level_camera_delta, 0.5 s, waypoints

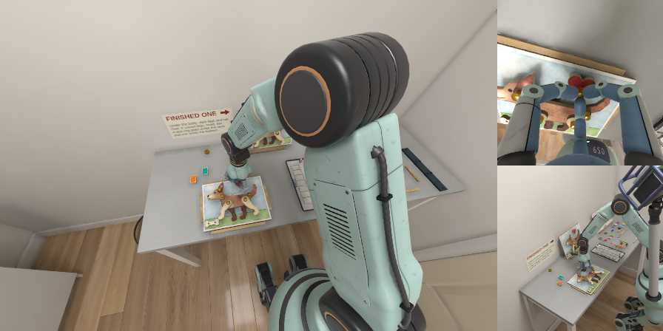R -36 625 359, 0 100 0, 100 0 -7, 9, tips 0 -12 133, 12 7 133, -11 6 133. Base. Camera 665, 0 81 58, 100 0 0

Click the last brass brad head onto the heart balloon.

R500516500501500500491t500502499i497498498m503498498 B500500500
